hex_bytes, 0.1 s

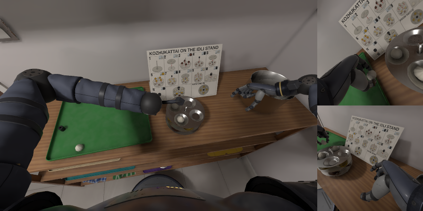R 393 489 365, -45 87 -22, -44 0 90, 52, tips 15 1 124, 15 92 126, 6 44 74, -9 40 66, -21 39 60. L -22 517 338, 0 100 0, 10 0 -99, 15, tips 15 -26 124, 15 -67 125, 7 -45 65, -10 -42 58, -22 -41 52. Base. Head -3 55. Camera 641, 0 82 57, 100 0 0

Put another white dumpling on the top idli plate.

8008008008008008007568008008008008008008008008008008008008008008008EC7867877F67FB825FFF800800800800800800800800800800800800800800800800800800800800
